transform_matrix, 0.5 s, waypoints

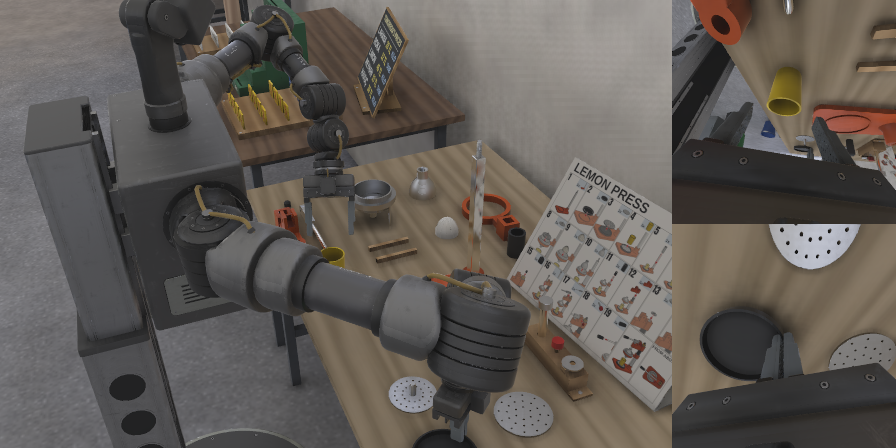R 398 -361 27, 0 0 -100, 77 64 0, 3. L 349 181 110, -20 -53 -82, 94 -34 0, 80. Base. Camera 14 -1081 973, 22 81 -54, 95 -31 -6
right matrix: -0.638 0.770 0.002 0.398 0.770 0.638 -0.001 -0.361 -0.002 0.001 -1.000 0.027; gripper: 0.003
left matrix: 0.280 0.939 -0.199 0.349 0.772 -0.344 -0.534 0.181 -0.570 -0.004 -0.822 0.110; gripper: 0.080
base: 0.000 0.000 0.000

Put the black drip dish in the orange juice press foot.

right matrix: -0.640 0.769 0.000 0.397 0.769 0.640 -0.002 -0.361 -0.002 -0.002 -1.000 0.050; gripper: 0.000
left matrix: 0.280 0.939 -0.198 0.349 0.772 -0.343 -0.534 0.182 -0.570 -0.003 -0.822 0.110
